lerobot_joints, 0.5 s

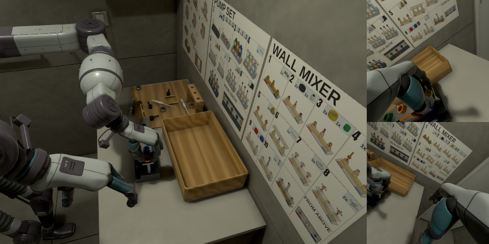R joints 61 61 -17 125 61 -99 38, 612 -353 1211, 1 0 -100, 100 0 1, 119, tips 21 -14 152, 30 130 154, 6 130 154. L joints 106 20 -96 103 50 -85 93, 704 -99 1027, -2 1 -100, -99 -11 2, 19, tips 23 -40 152, 33 -79 154, 9 -79 154. Torso joints 514. Camera 765 -637 1711, 10 72 -69, 99 -11 2
{"right_j1.pos": 61.4, "right_j2.pos": 60.6, "right_j3.pos": -16.7, "right_j4.pos": 124.7, "right_j5.pos": 60.6, "right_j6.pos": -98.8, "right_j7.pos": 38.3, "right_grip.pos": 100, "right_thumb_x.pos": 21.3, "right_thumb_y.pos": -13.7, "right_thumb_z.pos": 151.9, "right_index_x.pos": 29.9, "right_index_y.pos": 129.7, "right_index_z.pos": 153.6, "right_middle_x.pos": 5.8, "right_middle_y.pos": 130.3, "right_middle_z.pos": 154.5, "left_j1.pos": 105.6, "left_j2.pos": 19.7, "left_j3.pos": -95.9, "left_j4.pos": 102.9, "left_j5.pos": 50.1, "left_j6.pos": -85.5, "left_j7.pos": 93.2, "left_grip.pos": 16, "left_thumb_x.pos": 22.6, "left_thumb_y.pos": -40.2, "left_thumb_z.pos": 152.3, "left_index_x.pos": 33.4, "left_index_y.pos": -79.5, "left_index_z.pos": 154.1, "left_middle_x.pos": 8.5, "left_middle_y.pos": -79.5, "left_middle_z.pos": 154.0, "t1.pos": 514.1}

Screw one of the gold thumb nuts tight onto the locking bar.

{"right_j1.pos": 61.4, "right_j2.pos": 60.6, "right_j3.pos": -16.7, "right_j4.pos": 124.7, "right_j5.pos": 60.6, "right_j6.pos": -98.8, "right_j7.pos": 38.3, "right_grip.pos": 100, "right_thumb_x.pos": 21.2, "right_thumb_y.pos": -13.5, "right_thumb_z.pos": 151.9, "right_index_x.pos": 30.0, "right_index_y.pos": 129.5, "right_index_z.pos": 153.6, "right_middle_x.pos": 5.7, "right_middle_y.pos": 130.2, "right_middle_z.pos": 154.5, "left_j1.pos": 106.4, "left_j2.pos": 28.6, "left_j3.pos": -96.4, "left_j4.pos": 101.8, "left_j5.pos": 66.0, "left_j6.pos": -51.9, "left_j7.pos": 37.8, "left_grip.pos": 3, "left_thumb_x.pos": 22.4, "left_thumb_y.pos": -48.6, "left_thumb_z.pos": 150.1, "left_index_x.pos": 32.6, "left_index_y.pos": -74.0, "left_index_z.pos": 152.5, "left_middle_x.pos": 8.5, "left_middle_y.pos": -75.1, "left_middle_z.pos": 152.5, "t1.pos": 513.9}
